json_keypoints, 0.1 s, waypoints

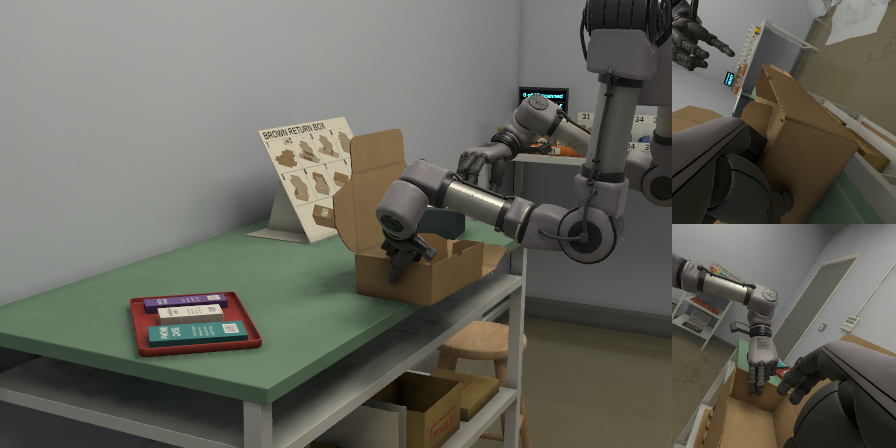R 391 -126 1020, 9 45 -89, 31 84 45, 62, tips 15 8 125, 24 85 126, 5 85 126, -11 40 66, -27 38 60. L 461 130 895, 47 -14 -87, 8 99 -11, 3, tips 13 -48 121, 22 -66 124, 5 -67 124, -12 -43 55, -28 -40 51. Base. Camera -279 1768 1379, 46 -87 -21, -88 -47 0
{"right": {"points": [380.7, -180.1, 1127.1, 378.6, -160.5, 1001.8, 403.7, -91.7, 1039.1], "thumb": [15.1, 8.2, 124.5], "index": [24.0, 85.2, 125.6], "middle": [5.0, 85.4, 125.6], "ring": [-11.3, 40.0, 66.4], "little": [-27.0, 37.6, 60.0]}, "left": {"points": [404.8, 146.4, 1000.0, 462.3, 141.3, 894.2, 460.4, 118.7, 896.7], "thumb": [13.5, -48.2, 120.9], "index": [22.2, -65.6, 124.4], "middle": [5.0, -66.5, 124.4], "ring": [-11.8, -42.9, 54.9], "little": [-27.7, -40.1, 50.8]}, "base": [0.0, 0.0, 0.000]}

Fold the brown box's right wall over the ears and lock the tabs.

{"right": {"points": [377.5, -182.1, 1125.1, 375.4, -162.5, 999.8, 399.8, -93.4, 1037.2], "thumb": [15.2, 8.8, 123.8], "index": [23.9, 85.4, 125.6], "middle": [5.0, 85.6, 125.7], "ring": [-11.3, 40.0, 66.5], "little": [-27.0, 37.6, 60.1]}, "left": {"points": [401.3, 143.5, 988.6, 458.1, 139.9, 882.5, 456.6, 120.1, 884.2], "thumb": [20.6, -79.0, 100.6], "index": [21.1, -48.5, 118.8], "middle": [5.0, -48.5, 116.6], "ring": [-11.7, -43.3, 55.7], "little": [-27.3, -39.4, 51.4]}, "base": [0.0, 0.2, 0.000]}
